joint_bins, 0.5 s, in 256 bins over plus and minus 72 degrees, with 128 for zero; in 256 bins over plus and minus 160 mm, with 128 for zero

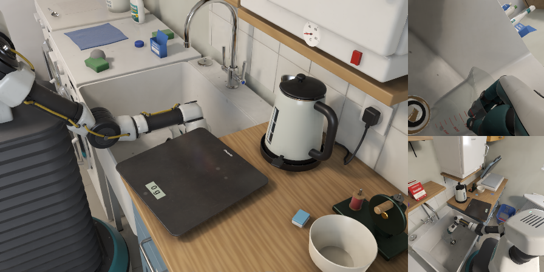R joints 39 0 52 54 -77 -98, 577 -64 703, 22 27 -94, 3 96 28, 0, tips 15 39 124, 19 54 126, 4 51 124, -12 51 121, -27 58 108. Torso joints 315. Camera 92 -1108 1605, 37 70 -61, 88 -47 0

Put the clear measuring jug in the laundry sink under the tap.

134 129 107 133 137 115 0 126 111 137 128 139 134 128 130 129 128 130 129 128 128 128 128
